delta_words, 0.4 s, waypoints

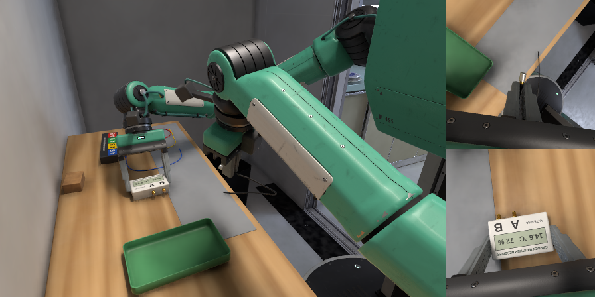R -180 382 594, 19 87 -46, -92 -1 -40, 84. L 14 273 474, -5 94 35, 58 -26 77, 5. Camera 404, 0 44 90, 100 0 0

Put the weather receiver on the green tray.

R right 2 up 33 near 1 ccw 1 tipleft 1 close 10 L left 1 up 4 near 2 tipaway 2 cw 1 tipright 1 close 5
